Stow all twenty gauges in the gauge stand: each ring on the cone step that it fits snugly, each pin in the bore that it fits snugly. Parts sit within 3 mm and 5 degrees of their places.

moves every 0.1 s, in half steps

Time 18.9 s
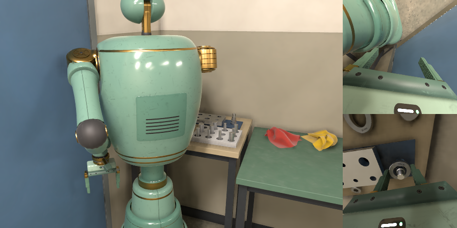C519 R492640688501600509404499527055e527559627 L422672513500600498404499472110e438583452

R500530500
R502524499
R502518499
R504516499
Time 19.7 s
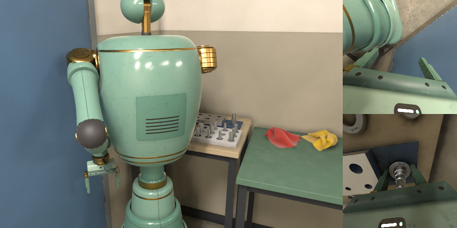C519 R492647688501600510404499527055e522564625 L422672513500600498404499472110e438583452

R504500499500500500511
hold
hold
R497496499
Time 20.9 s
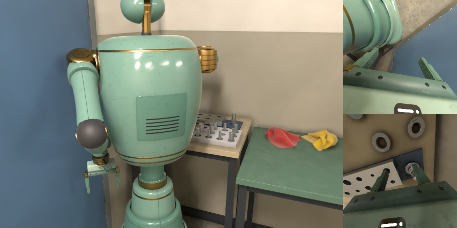C519 R496631670503599510412498547066e548549627 L422672513500600498404499472110e438583452

R523498389497534499500
R527508388497536499500
R529516390497536499500
R528522392498536501500
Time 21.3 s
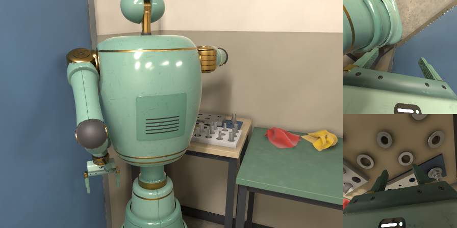C519 R501632646506599509427498568066e561548624 L422672513500600498404499472110e438583452

R526528393498536501500
R525530391497534499500
R523528391497534499500
R522528392498534501500
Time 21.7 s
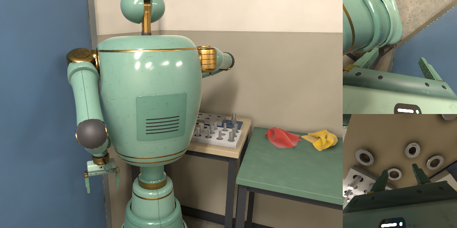C519 R506638622508600506447499585066e568554620 L422672513500600498404499472110e438583452

R522526394500534500500
R520522399500532500500
R516516421498524501500
R511510450498516501500
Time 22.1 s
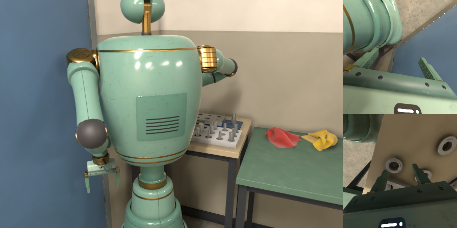C519 R510642602508600505467498595066e571561616 L422672513500600498404499472110e438583452

R505504477
hold
hold
hold
hold
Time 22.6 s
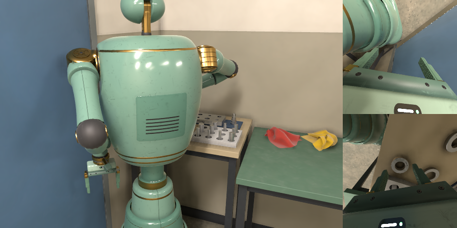C519 R511643599508600504471499596066e571562616 L422672513500600498404499472110e438583452

R500512500
R499524498
R500526500
R501520502
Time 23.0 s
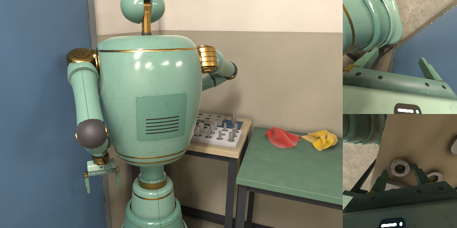C519 R511648599508600504470499596066e570564615 L422672513500600498404499472110e438583452

R501514502
R500508500
hold
hold
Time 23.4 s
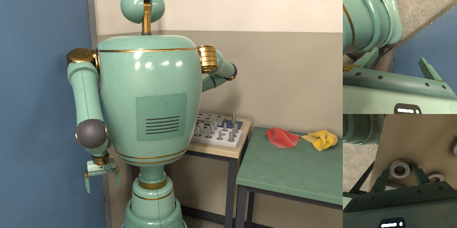C519 R511649599508600504470499596066e570565615 L422672513500600498404499472110e438583452

R500500500500500500460
R499500498500500500460
R499502498500500500460
R500502500500500500490
R500502500500500500490
R500500500500500500490
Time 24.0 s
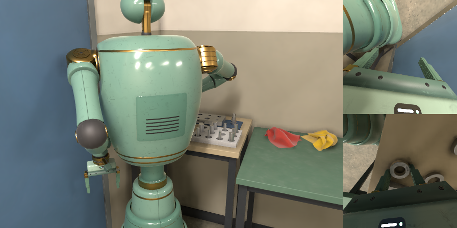C519 R511649599508600504470499596051e570565615 L422672513500600498404499472110e438583452

hold
R500496500
R499490503
R495482516500496500500
R493476536500492500500
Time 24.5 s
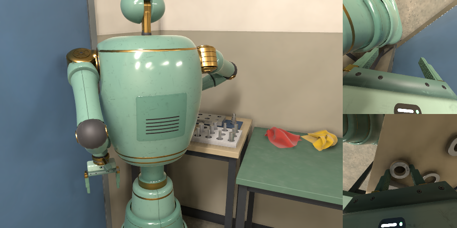C519 R510647601508600504468499595051e570564616 L422672513500600498404499472110e438583452

R489472564499484498500
R487468588499478498500
R480464601500474500500
R479464604503472501500
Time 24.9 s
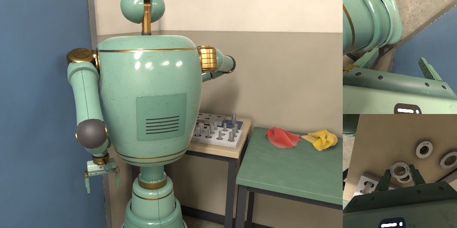C519 R507640621508600505453500588051e569556619 L422672513500600498404499472110e438583452

R478464606503472501500
R477464609500472500500
R475466609500472500500
R473468610502472499500
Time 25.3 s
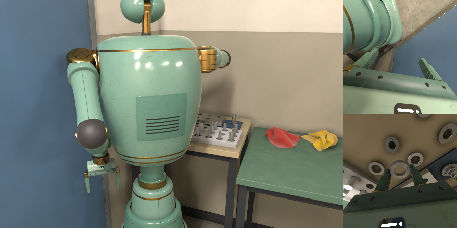C519 R502633644507600506435500576051e562550623 L422672513500600498404499472110e438583451

R473468612502472499500
R477468611503472501500
R478474608503472501500
R478484602502472499500
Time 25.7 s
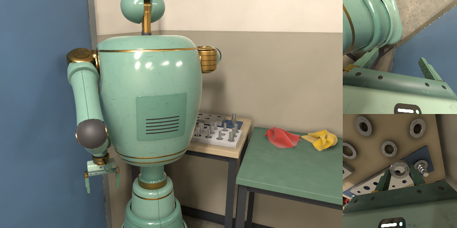C519 R497627668505600508421499561051e551547627 L422672513500600498404499472110e438583452

R475490599502474499500
R473494593502474499500
R479502572502480499500
R486508549502488499500
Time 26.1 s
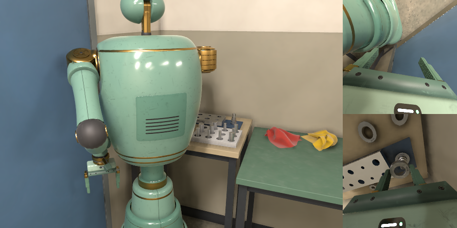C519 R493627686503600508412499547051e534550629 L422672513500600498404499472110e438583452

R495512525502494499500
R499514504
hold
hold
